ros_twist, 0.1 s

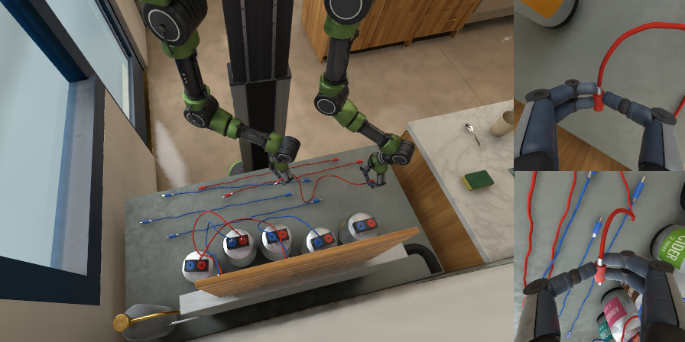R 251 40 134, 30 10 -95, 79 54 30, 6, tips 0 -11 127, 12 12 130, -12 13 131. L 304 427 87, 35 -16 -92, -89 -38 -27, 6, tips 0 12 127, 12 -11 130, -12 -13 130. Base. Camera 764 -106 1250, -46 4 -89, 14 99 -3

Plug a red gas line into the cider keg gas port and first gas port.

right_twist: {linear: {x: 0.033, y: 0.223, z: 0.167}, angular: {x: 0.22, y: -0.21, z: 0.68}}
right_gripper: {position: 0.000}
right_thumb: {thumb_x: 0.000, thumb_y: 0.000, thumb_z: 0.000}
right_index: {index_x: 0.000, index_y: 0.000, index_z: 0.000}
right_middle: {middle_x: 0.000, middle_y: 0.000, middle_z: 0.000}
left_twist: {linear: {x: 0.077, y: -0.135, z: 0.087}, angular: {x: -0.61, y: -0.41, z: 0.29}}
left_gripper: {position: 0.000}
left_thumb: {thumb_x: 0.000, thumb_y: 0.000, thumb_z: 0.000}
left_index: {index_x: 0.000, index_y: 0.000, index_z: 0.000}
left_middle: {middle_x: 0.000, middle_y: 0.000, middle_z: 0.000}
cmd_vel: {linear: {x: 0.000, y: 0.000}, angular: {z: 0.00}}
